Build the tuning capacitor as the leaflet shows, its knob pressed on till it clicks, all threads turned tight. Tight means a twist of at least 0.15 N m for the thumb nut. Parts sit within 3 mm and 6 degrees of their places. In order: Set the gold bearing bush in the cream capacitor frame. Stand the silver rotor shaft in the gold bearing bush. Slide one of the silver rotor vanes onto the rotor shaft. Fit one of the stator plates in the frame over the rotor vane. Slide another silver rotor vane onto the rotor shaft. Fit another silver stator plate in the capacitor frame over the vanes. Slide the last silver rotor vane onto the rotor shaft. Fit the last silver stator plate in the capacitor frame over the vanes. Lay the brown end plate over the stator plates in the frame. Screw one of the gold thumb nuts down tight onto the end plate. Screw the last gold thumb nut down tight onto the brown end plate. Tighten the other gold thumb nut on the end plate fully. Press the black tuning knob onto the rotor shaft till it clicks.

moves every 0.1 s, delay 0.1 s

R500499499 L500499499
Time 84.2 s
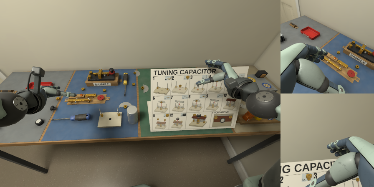C547 R561572342439552560547464580081t513490603i518589604m503590605r489590602e564505268 L434581327548563561586481453081t513510603i518411604m503411605r489410602e392530239 E489547

R500498499 L500498499
R500494499e500495501 L500494499e500494501
R501488499e501488502 L501487499e500487501
R501481498e501482502 L501481499e500481501
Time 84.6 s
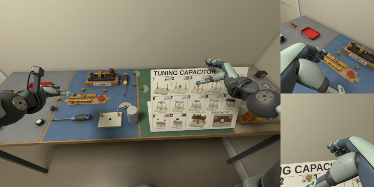C547 R561572343439552560547464580081t513490603i518589604m503590605r489590602e563505268 L434580327548563561586481453081t513510603i518411604m503411605r489410602e392530239 E489547

R501477498e498479500 L501477498e500479500
R500472499e494477497 L500473498e501477499
R500473499e494477497 L500472499e501477499
R500477499e499479501 L500477499e500479501
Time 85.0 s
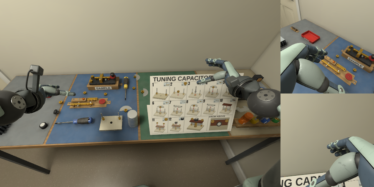C547 R561570342439552560547463580081t513490603i518589604m503590605r489590602e562505267 L434579327548563561586481453081t513510603i518411604m503411605r489410602e392531239 E489547

R501478499e500479501 L500478499e500478501
R501479499e501479502 L501479499e500478501
R501479499e501479502 L501478499e500478501
R500478499e500479502 L501478499e500479501
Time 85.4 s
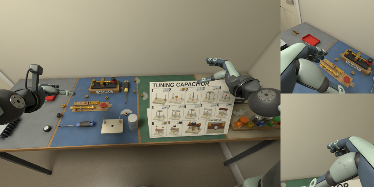C547 R561570342439552560547464580081t513490603i518589604m503590605r489590602e562504267 L434579327548563561586481453081t513510603i518411604m503411605r489410602e392529239 E489547

R500477499e499479501 L500477499e500478501
R500477499e499478501 L500478499e500478501
R500478498e501479501 L500478499e500478501
R500477499e500478501 L500477499e500478501
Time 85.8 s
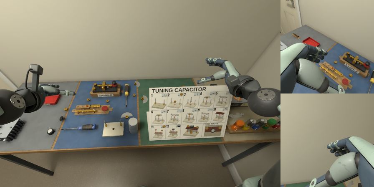C547 R561570343439552560547464580081t513490603i518589604m503590605r489590602e562505267 L434579327548563561586481453081t513510603i518411604m503411605r489410602e392530239 E489547

R501478499e500479501 L500477499e500478501
R501478499e500479502 L501478499e500478501
R501478498e500479502 L501478498e500478501
R500478498e501478502 L501478498e500478501
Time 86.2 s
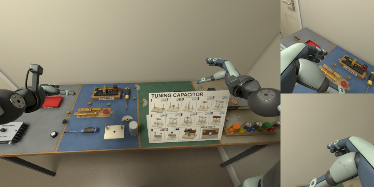C547 R561570342439552560547464580081t513490603i518589604m503590605r489590602e562504267 L434579327548563561586481453081t513510603i518411604m503411605r489410602e392529239 E489547

R500482499e505480504 L500481499e499479502
R500487499e507484506 L500487499e499483503
R501494499
L501498499
